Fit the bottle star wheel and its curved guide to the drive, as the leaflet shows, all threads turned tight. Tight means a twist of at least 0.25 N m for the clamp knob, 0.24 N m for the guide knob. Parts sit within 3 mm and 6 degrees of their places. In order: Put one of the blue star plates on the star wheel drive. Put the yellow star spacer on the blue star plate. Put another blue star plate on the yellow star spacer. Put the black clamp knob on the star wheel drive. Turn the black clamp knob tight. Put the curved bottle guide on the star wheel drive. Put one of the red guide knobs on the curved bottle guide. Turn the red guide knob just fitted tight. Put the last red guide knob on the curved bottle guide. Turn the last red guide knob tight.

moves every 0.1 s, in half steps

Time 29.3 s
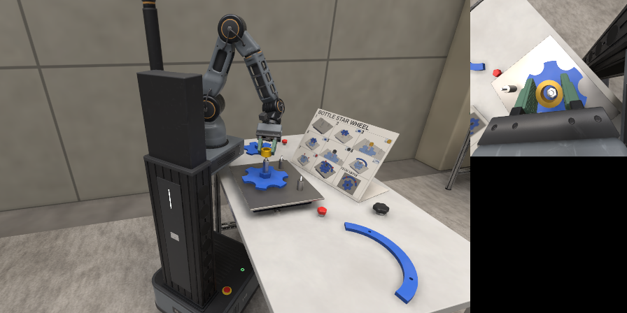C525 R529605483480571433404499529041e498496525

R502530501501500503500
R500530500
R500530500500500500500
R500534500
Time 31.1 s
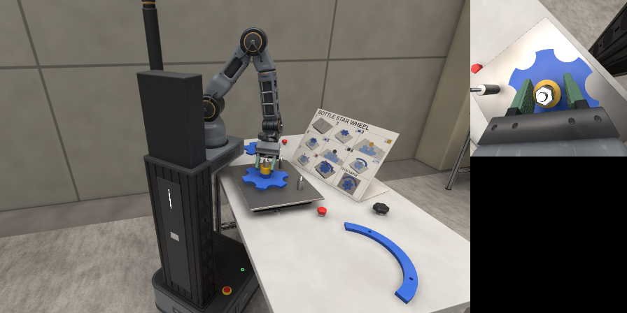C525 R528624483479571433404499529055e518507521

hold
R502504497
hold
hold
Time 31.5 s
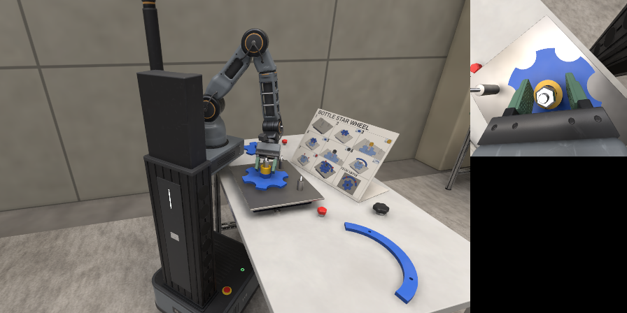C525 R528625483479571433404499529056e519507521

hold
hold
hold
R500476500
R502450505500500500516
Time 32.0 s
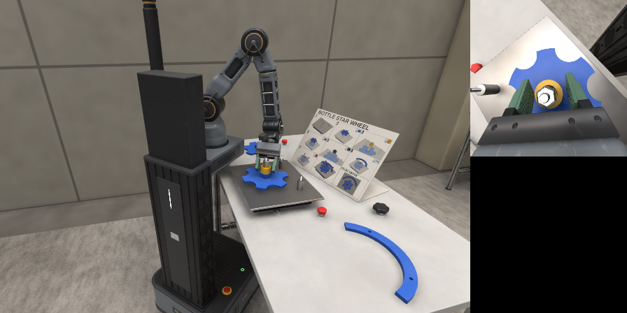C525 R529624483479571433404498528056e517506521

R509430528
R522424556
R532432582
R533444596
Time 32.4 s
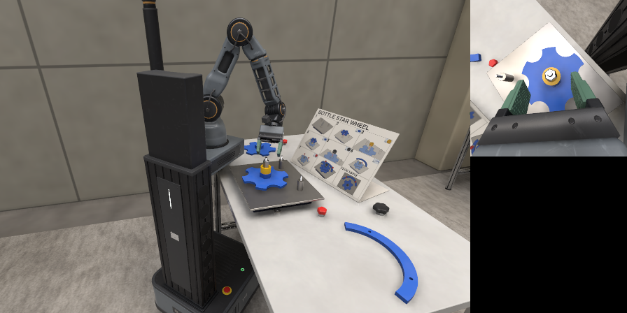C525 R532610491479571433404499528072e503498529

R532454607500496500500
R529462612501486498500
R528468614500466491500
R527472611499446486500
